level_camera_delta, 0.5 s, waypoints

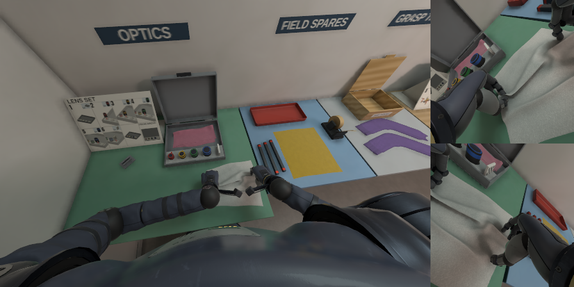R 192 694 239, 0 100 0, -18 0 98, 42, tips 15 4 124, 15 79 125, 7 44 74, -10 41 65, -21 39 59. L -5 696 217, 0 100 0, 1 0 -100, 0, tips 16 -39 121, 17 -54 121, 7 -44 64, -10 -41 57, -21 -40 52. Base. Head -9 57. Camera 1508, 0 84 55, 100 0 0

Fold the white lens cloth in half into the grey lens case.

R501504498499500500458t503550489i506456488m500500495r500500495l501501495 L499502500500500500501t499504503i499495503m500499501r499497499l500499500 B500500500
